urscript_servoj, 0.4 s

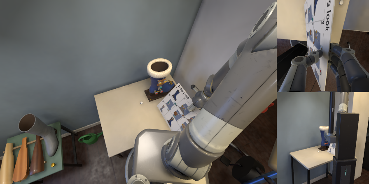R joints 25 21 -5 138 -1 23 21, 366 -172 251, 0 0 -100, 49 -87 0, 0, tips 0 -12 175, 30 11 178, 0 10 179, -30 11 178. Torso joints 891. Base. Head 5 59. Camera 8 163 1005, 51 5 -86, 9 -100 0
servoj([0.4283, 0.3734, -0.0890, 2.4166, -0.0109, 0.4068, 0.3629])
rq_move(255)
set_thumb([0.000, -0.012, 0.175])
set_index([0.030, 0.011, 0.178])
set_middle([0.000, 0.010, 0.179])
set_ring([-0.030, 0.011, 0.178])
set_torso([0.891])
set_base([0.000, 0.000, 0.0000])
set_head([0.0874, 1.0276])

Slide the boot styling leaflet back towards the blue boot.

servoj([0.3930, 0.3457, -0.0336, 2.4731, -0.0599, 0.3692, 0.2817])
set_thumb([0.000, 0.000, 0.170])
set_index([0.030, 0.002, 0.175])
set_middle([0.000, -0.001, 0.175])
set_ring([-0.030, 0.004, 0.175])
set_base([0.000, 0.000, 0.0004])
